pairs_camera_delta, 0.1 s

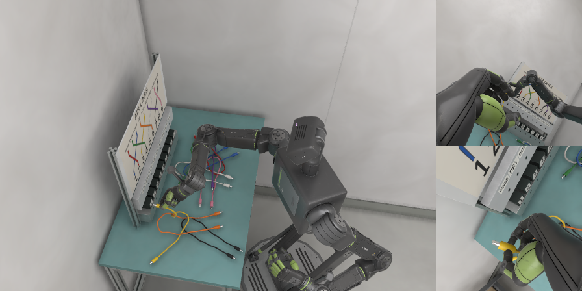R -244 263 1716, -63 78 1, -21 -18 96, 1, tips 18 35 106, 18 57 108, 7 45 63, -10 43 56, -22 41 51. L 234 411 1599, -41 -74 54, 78 2 63, 29, tips 15 -25 125, 21 -69 125, 4 -69 125, -12 -69 122, -27 -71 109. Base. Camera 1746, -2 -64 -77

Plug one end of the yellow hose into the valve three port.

R: position x=+17 y=-28 z=-29 rotation rx=-9.0 ry=+2.4 rz=+0.3 grip=-1 thumb thumb_x=+4 thumb_y=+23 thumb_z=-16 index index_x=+6 index_y=-23 index_z=-18 middle middle_x=+0 middle_y=+0 middle_z=+0 ring ring_x=+0 ring_y=+0 ring_z=+0 little little_x=+1 little_y=-1 little_z=+1 | L: rotation rx=-0.1 ry=-0.1 rz=+0.0 grip=+1 thumb thumb_x=+0 thumb_y=+0 thumb_z=+0 index index_x=+0 index_y=+0 index_z=+1 middle middle_x=+0 middle_y=+0 middle_z=+0 little little_x=+0 little_y=+0 little_z=+0 | base forward=+0 left=+0 turn_left=+0.0
